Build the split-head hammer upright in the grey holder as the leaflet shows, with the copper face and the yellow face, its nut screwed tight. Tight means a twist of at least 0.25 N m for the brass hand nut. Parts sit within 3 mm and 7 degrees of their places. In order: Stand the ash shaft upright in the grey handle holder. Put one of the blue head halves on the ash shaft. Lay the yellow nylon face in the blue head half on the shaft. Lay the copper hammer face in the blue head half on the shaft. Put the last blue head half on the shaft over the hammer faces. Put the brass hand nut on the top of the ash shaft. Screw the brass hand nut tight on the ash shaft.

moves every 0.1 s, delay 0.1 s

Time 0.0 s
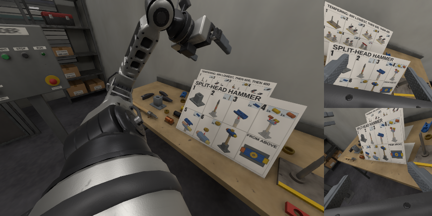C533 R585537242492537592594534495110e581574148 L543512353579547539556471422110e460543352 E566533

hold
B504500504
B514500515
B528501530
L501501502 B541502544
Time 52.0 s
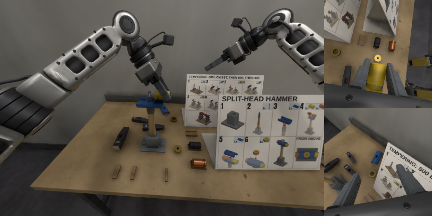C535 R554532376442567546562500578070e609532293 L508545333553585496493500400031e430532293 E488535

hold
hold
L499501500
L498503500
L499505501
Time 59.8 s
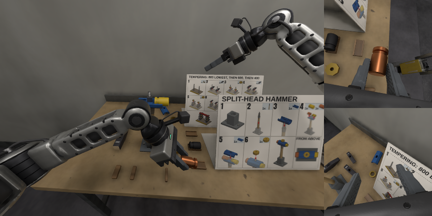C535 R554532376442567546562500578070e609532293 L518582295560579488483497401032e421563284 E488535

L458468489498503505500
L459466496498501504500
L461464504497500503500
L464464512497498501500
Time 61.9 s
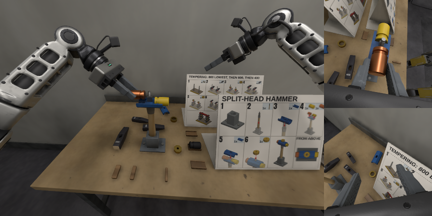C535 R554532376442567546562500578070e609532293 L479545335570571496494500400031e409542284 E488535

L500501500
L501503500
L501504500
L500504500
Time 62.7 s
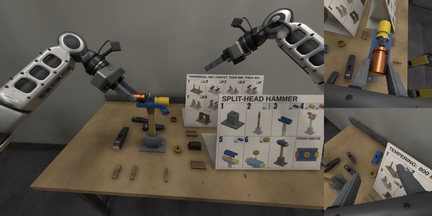C535 R554532376442567546562500578070e609532293 L479548335570571496494500400031e408544283 E488535

L500504500
L500504499
L500504500
L500504500
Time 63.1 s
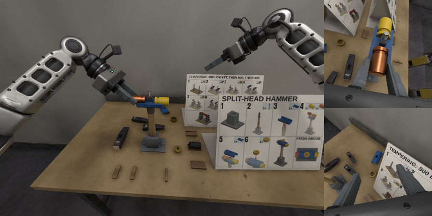C535 R554532376442567546562500578070e609532293 L479550335570571496494500400031e408545283 E488535

hold
hold
hold
Re501495499 L500501500
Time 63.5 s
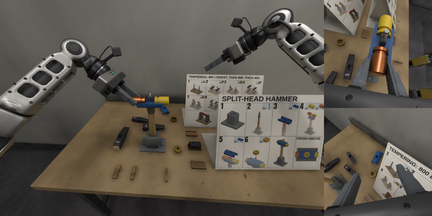C535 R554532376442567546562500578070e610532294 L479551335571571496494500400031e408546283 E488535

Re503491496
Re504486495
Re504487494
Re503486495
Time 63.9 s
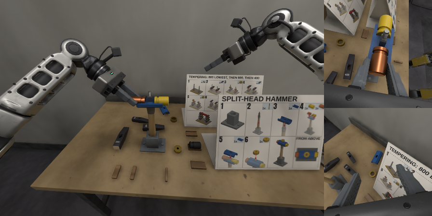C535 R554532376442567546562500578070e611529292 L479551335571570496494500400031e408546283 E488535

Re503487495
Re502487496
Re502486495
Re501487496
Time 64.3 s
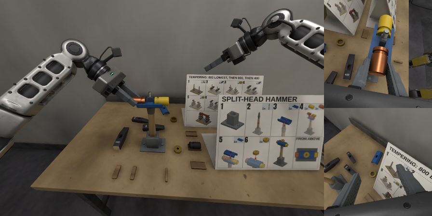C535 R554532376442567546562500578070e612523290 L479551335571571496494500400032e408546283 E488535

Re501486495
Re500486496
Re500486495
Re499486496
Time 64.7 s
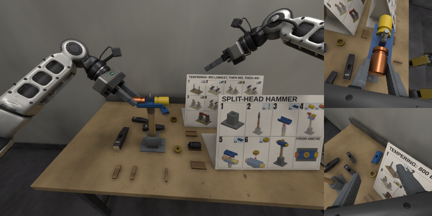C535 R554532376442567546562500578070e612518288 L479551335571570496494500400032e408546283 E488535

Re499486495
Re498487497
hold
hold
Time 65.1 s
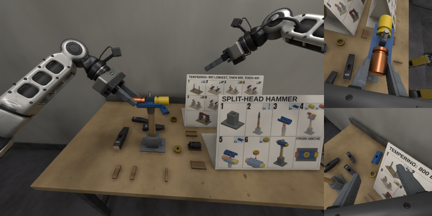C535 R554532376442567546562500578070e612512286 L479551335571570496494500400032e408546283 E488535

hold
L500499500500500500500
hold
hold
hold
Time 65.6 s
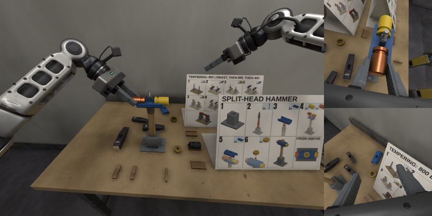C535 R554532376442567546562500578070e612511285 L479551335571571496494500400032e408546283 E488535

L500499500
hold
hold
hold
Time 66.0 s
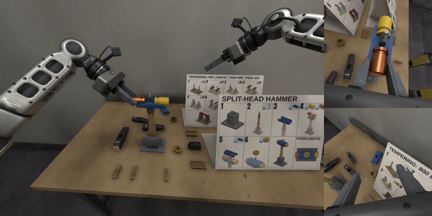C535 R554532376442567546562500578070e612511285 L479551335571571496494500400031e408546283 E488535

L500500500500500500523
hold
hold
hold
hold
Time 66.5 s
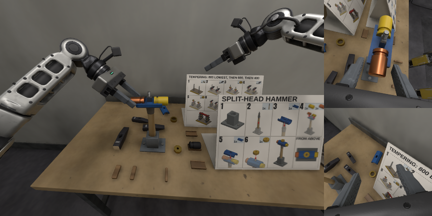C535 R554532376442567546562500578070e612511285 L479551335571571496494500400054e408546283 E488535

R492503497500502498500 L498493500
R482508493500504495500 L495483499
R471514491499506493500 L488473495
R463519491499508491500 L480469490500499500500
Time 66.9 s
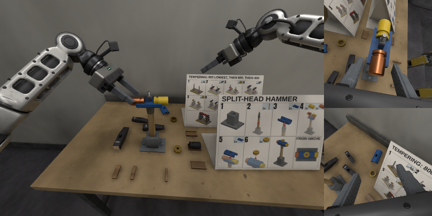C535 R549534374447570548565497576070e612511285 L477546335571571496494500400054e408544283 E488535

R458523494500509491500 L468478489500497499500
R457525498500509493500 L458493489500495499500
R459528504500509495500e471488522 L452502491500494499500
R460531508500509496500 L452503491500493500500
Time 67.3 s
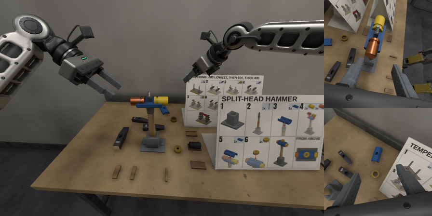C535 R532544373462575554574490567070e604504290 L463539330571570500500500400054e400542278 E488535

R464533513500509498500e466501527 L455504492500492501500
R467535517500509500500e466508527 L458503492500492501500
R471537521500509501500 L467503494499494501500
R475538523500509502500 L477502496499495500500
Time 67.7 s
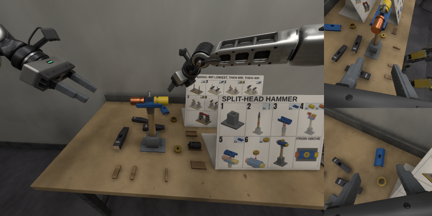C535 R517559379471576558582488556070e590503301 L444540327570570508511500401054e389544267 E488535

R480540525499509503500 L488502498
R484542527498510504500
R489542529498510504500
R493542530498510504500
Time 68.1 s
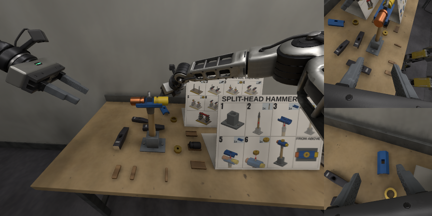C535 R508576390476576560589492545070e575511311 L439541326570570510515500401054e386544264 E488535

R497540529498509504500
R499538527498508504500
R501530521498507503500
R502521515499505502500
